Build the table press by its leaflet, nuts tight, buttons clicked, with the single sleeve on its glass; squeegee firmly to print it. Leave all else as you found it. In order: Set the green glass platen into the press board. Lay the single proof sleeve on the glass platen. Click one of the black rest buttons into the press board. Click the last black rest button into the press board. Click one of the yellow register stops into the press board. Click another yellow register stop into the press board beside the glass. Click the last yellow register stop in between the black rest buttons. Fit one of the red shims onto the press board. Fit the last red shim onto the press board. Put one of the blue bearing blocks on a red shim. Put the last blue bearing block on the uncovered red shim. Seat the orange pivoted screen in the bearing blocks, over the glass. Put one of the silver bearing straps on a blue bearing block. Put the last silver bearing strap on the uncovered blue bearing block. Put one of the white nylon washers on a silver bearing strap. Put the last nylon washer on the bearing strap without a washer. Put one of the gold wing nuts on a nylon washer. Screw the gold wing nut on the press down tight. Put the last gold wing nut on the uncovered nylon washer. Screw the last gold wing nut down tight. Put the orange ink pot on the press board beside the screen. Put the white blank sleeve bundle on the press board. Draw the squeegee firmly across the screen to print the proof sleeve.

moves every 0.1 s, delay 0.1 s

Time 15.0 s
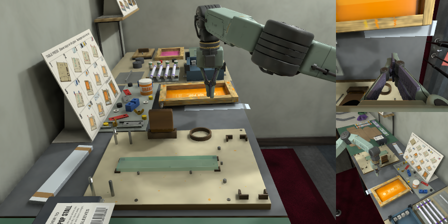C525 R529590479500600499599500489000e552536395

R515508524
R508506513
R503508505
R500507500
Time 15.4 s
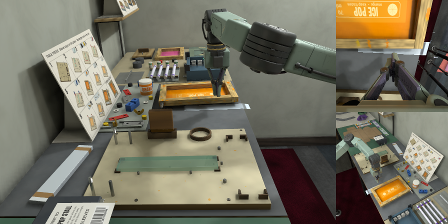C525 R537595493500600500600500497000e550537404

R499505499
R499503500
R500502500
hold
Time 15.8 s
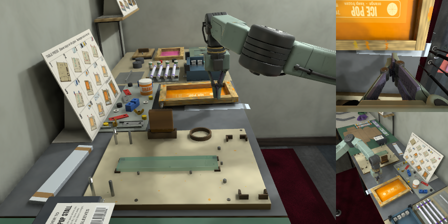C525 R537597493500600500600500497000e549538404

hold
hold
R500507499
R500515499
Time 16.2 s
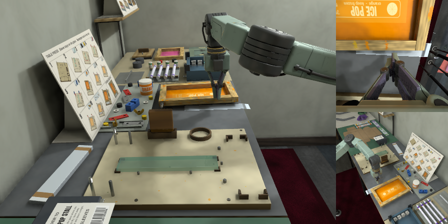C525 R537597493500600500600500497000e549538404

R500522499
R500523500
R500519500
R500512500
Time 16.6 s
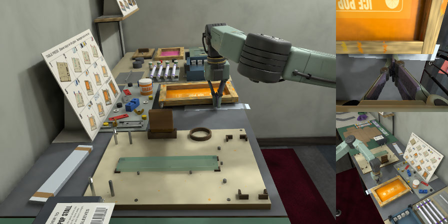C525 R537607493500600500600500497000e548542403

R500507500
R500504500
R500502499
R500502498
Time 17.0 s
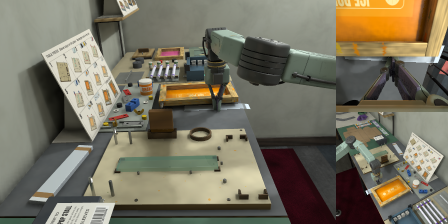C525 R537609493500600500600500497000e548544403

R499502493
R499502488
R498502485
R498502484
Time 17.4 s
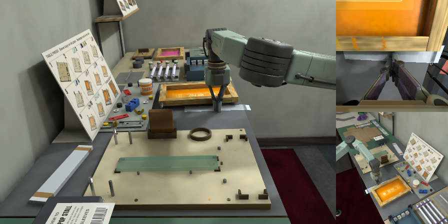C525 R537609490500600501600500497000e548544401

R498502486
R499502488
R499502493
R499502496
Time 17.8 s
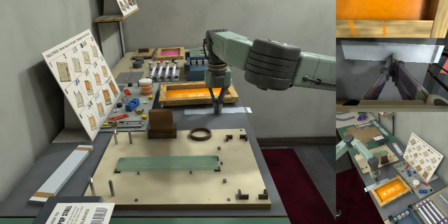C525 R536609484500600501600500497000e550544395

hold
hold
R500498499
R502493499499500501500
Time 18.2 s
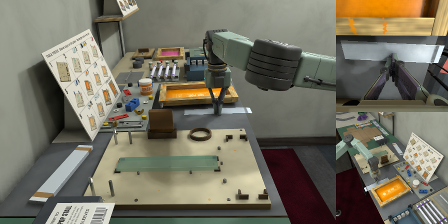C525 R536609484500600500600500497000e550544394

R511488501500501506500
R522485502501501512500
R527487502501501515500e506483498
R528490502501501515540e501495502
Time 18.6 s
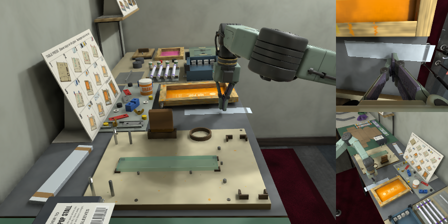C525 R542604484488599501599512496000e552538394

R534491503502501518540e497501509
R539491504502501520540e496496519
R541490504501502522540e497488531
R538491503501501521540e496490540
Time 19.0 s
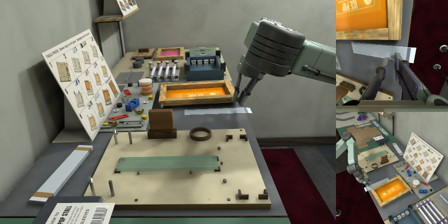C525 R557600486461592503592539495018e551536398

R529494503501501515534e498493537
R519496502501501510500e501491528
R509502501500500505500
R503507500
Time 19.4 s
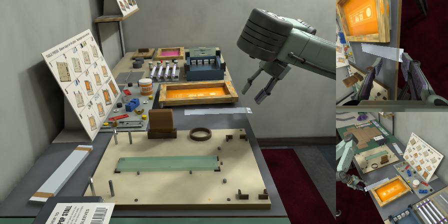C525 R568597487443582505582558494053e550532412

R500507500
R499504500
R500502500
R500501500
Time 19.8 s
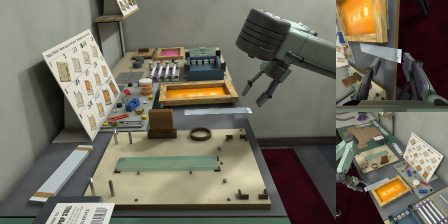C525 R569600487442582504581558494056e550532414

hold
hold
R498510500
R496520500
R494525500
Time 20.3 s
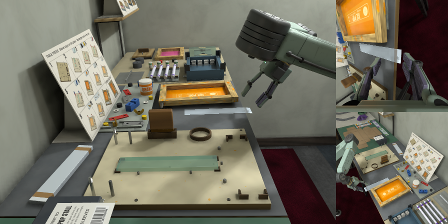C525 R568601487443582504582558494056e550533414

R491522501
R486513501
R482504501
R486495501
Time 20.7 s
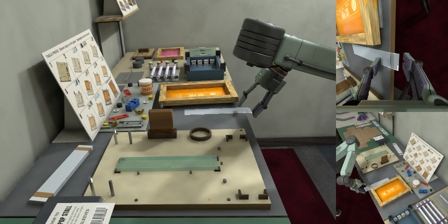C525 R565610488443582504582558494056e548536414

R492488501
R495485501
R497486501
R497489500
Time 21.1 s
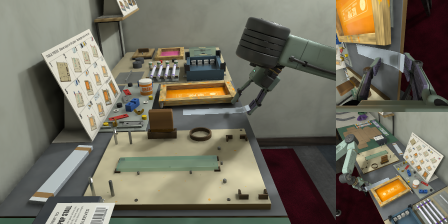C525 R560606488443582504582557494056e549535410

R496491500
R497495500
hold
hold
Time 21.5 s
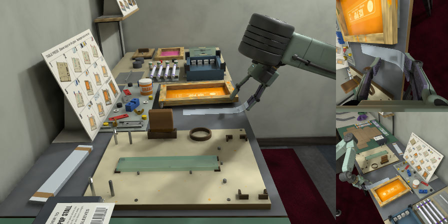C525 R558602488443582504582557494056e550533408

R500500500500500500460
R500500500500500500460
R500500500500500500460
R500500500500500500460
R500500500500500500460
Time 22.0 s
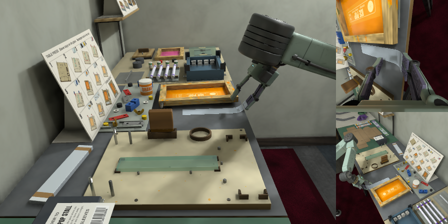C525 R558602488443582504582557494043e550533408

R500500500500500500465
hold
hold
hold
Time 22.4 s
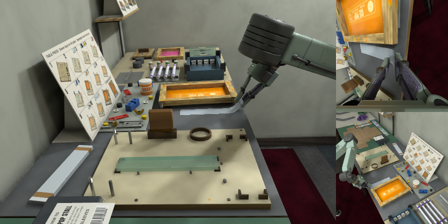C525 R558602488443582504582557494012e550533408

hold
hold
hold
R499497500
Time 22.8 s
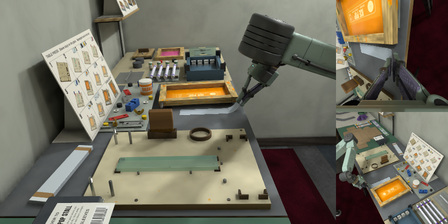C525 R558602488443582504582557494001e550533408

R492483501
R485467502
R480455502e508489482
R477450502e508489483
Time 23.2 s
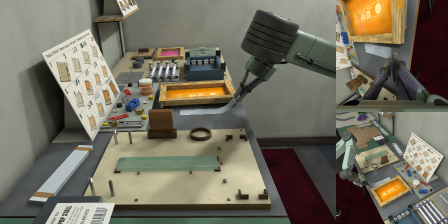C525 R555595488443582504582557494001e552531405

R475449502e508489486
R473451501
R470453500
R466455499
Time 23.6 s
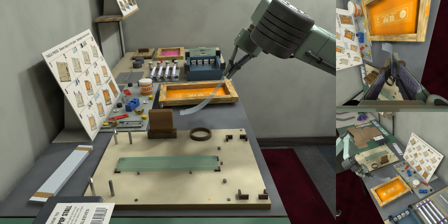C525 R546576489443582504582557494001e555526399

R462458497
R460461495
R457462493
R459465489
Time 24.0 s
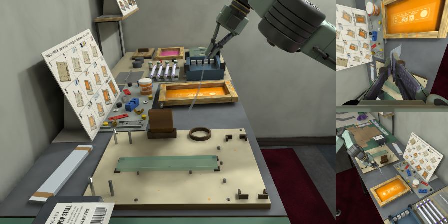C525 R529555487443582504582557494001e558523396

R466472475
R476482460e507507469
R485491448e510513458
R491498445
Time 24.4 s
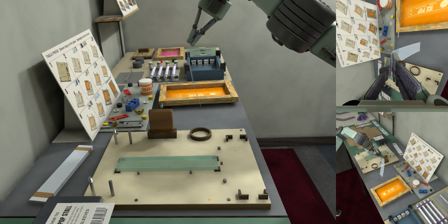C525 R515543476443582504582557494001e561523389

R494500445
R494500443
R494501444
R493501445e520520464
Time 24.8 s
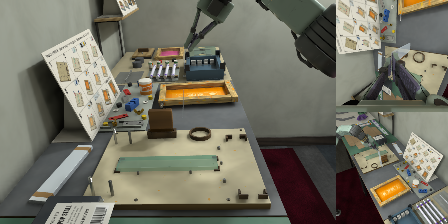C525 R513543455443582505582558494001e569529370

R488500448e518519470
R481500450e516516476
R472500455e510514484
R465501463
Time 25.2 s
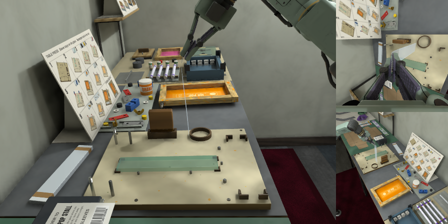C525 R508543429443582505582558494001e577538356

R458501472499500500500
R454500478
R453499482
R453500484
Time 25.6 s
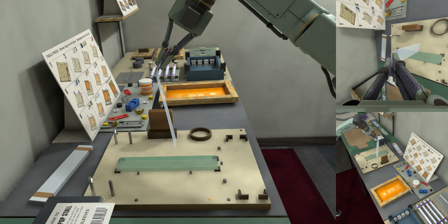C525 R493543416443582505582557494001e576541355

R452500484
R454499485
R465499489
R478500494
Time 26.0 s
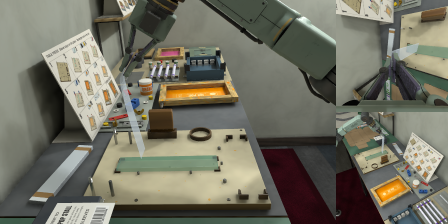C525 R471543407444583505582556494001e570540362

R488499498
R496499500
hold
hold
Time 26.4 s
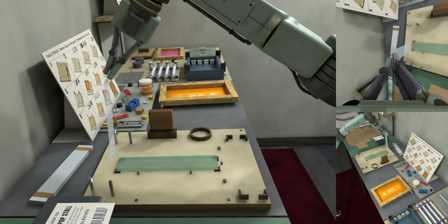C525 R465543405443582504582557494001e567540365

hold
hold
hold
R504513500
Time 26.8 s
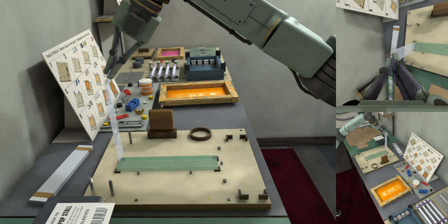C525 R465543405443582504582557494001e567540365

R510526499e505520485
R519533497
R527533497
R531533497
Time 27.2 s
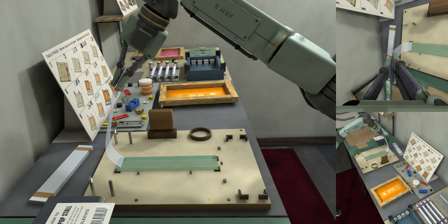C525 R468550405443582504582557494001e570546359

R533534497
R533532497
R533532497
R533532497
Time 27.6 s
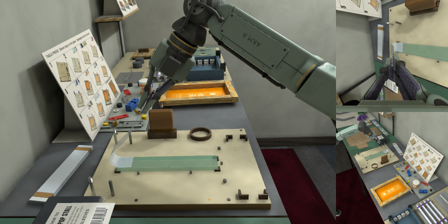C525 R481564404442581504581558494001e580556348

R533534496
R534534496
R533532497
R533532497e525525488
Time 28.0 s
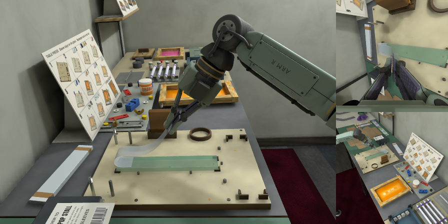C525 R498580403442581504581558494001e591566341

R531530497e524526490
R528528497
R522523498
R515516498
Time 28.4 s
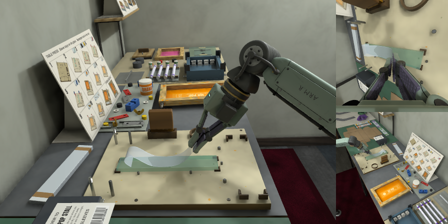C525 R511593402442582504581558494001e602576336

R510511499
R506506499
R503503500
hold
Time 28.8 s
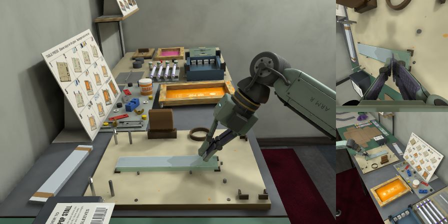C525 R516598402443582504582558494001e607580335

hold
hold
R501500499500499500500
R503501499
R505501499500499500500
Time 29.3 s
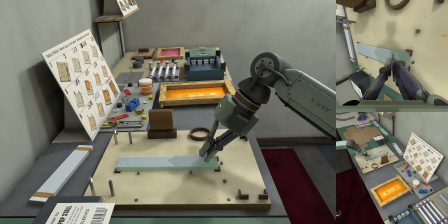C525 R516599401443582504582557494001e607580335

R505500499
hold
R502500500
hold
